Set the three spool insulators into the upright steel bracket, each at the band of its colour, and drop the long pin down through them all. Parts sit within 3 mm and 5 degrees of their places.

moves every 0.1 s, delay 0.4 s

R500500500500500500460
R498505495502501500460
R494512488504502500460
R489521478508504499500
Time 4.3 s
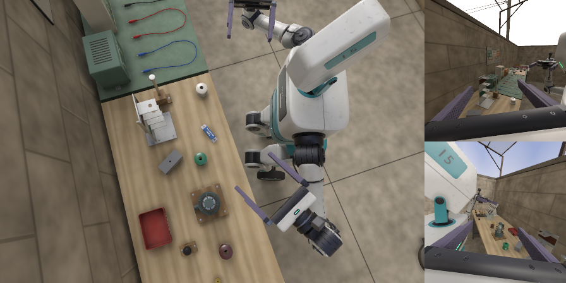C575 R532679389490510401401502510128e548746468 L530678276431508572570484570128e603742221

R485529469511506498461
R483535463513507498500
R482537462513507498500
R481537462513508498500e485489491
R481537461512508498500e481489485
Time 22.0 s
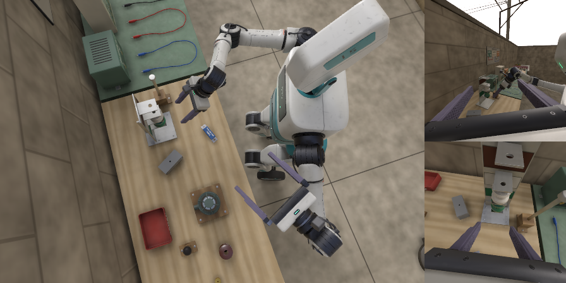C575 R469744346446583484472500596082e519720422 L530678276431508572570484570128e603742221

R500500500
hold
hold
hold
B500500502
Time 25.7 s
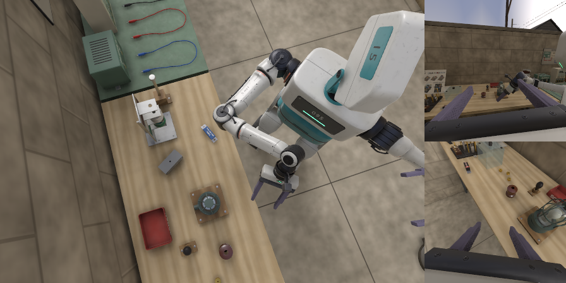C575 R553749252479581445407500536082e514725333 L642678255401508485484484597128e729742282

R471508465494502502500
R469508463493502502500
R469508462493503503500
R469508462493504503500
R470508463493506503500
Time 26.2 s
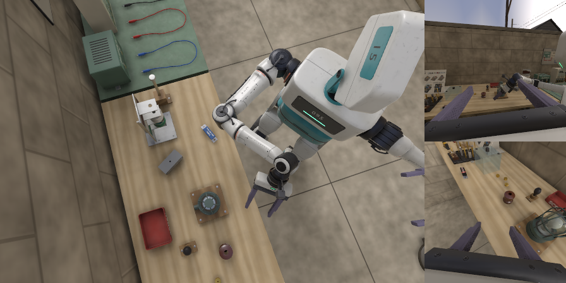C575 R545751243477578441407500536082e513726334 L642678255401508485484484597128e729742282

R472507465493506503500
R478507471495505503500
R484507479496503502500
R491505487497502501500
R496504493
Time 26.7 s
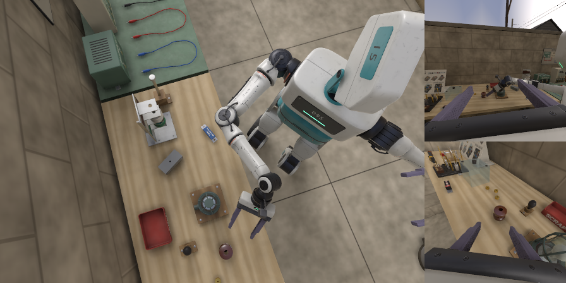C575 R528755223469569435410500543082e517728332 L642678255401508485484484597128e729742282

R499502496
hold
hold
R500500500
hold
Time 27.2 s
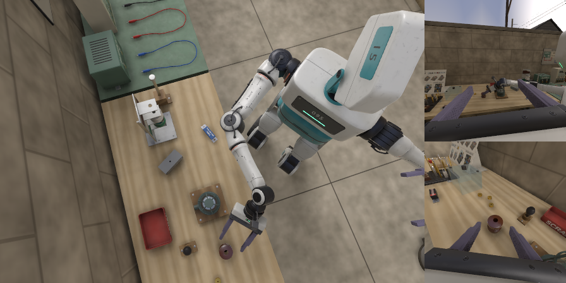C575 R520759212464565433412500548082e521729328 L642678255401508485484484597128e729742282

hold
R498506496
R495512491
R494516488
R493516487
R494516488
R494515489
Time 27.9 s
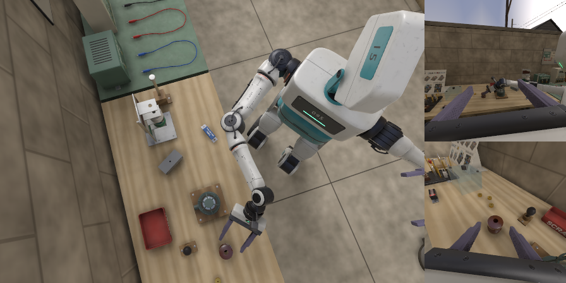C575 R520759212463564433412500548082e522729327 L642678255401508485484484597128e729742282

R494514489
R494512489500500501486
R496510491
R496508493
R497504496
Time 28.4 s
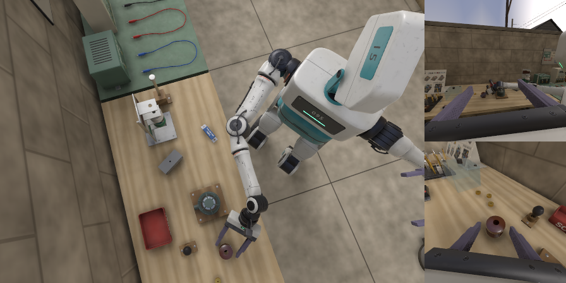C575 R517769205464565433412500548082e528731324 L642678255401508485484484597128e729742282

hold
hold
R500500500500500500460
R499501500500500500460
R500501500500500500460
